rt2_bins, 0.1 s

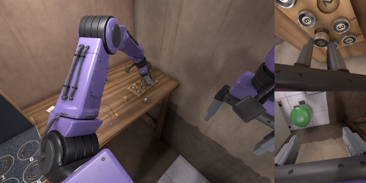R 357 26 1124, 0 0 -100, 0 100 0, 94. L 575 467 869, 31 -28 -91, 67 74 0, 32. Camera 105 60 1387, 47 52 -71, 74 -67 0

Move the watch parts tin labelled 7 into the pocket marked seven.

0 128 128 128 128 128 128 0 128 128 125 128 128 128 176
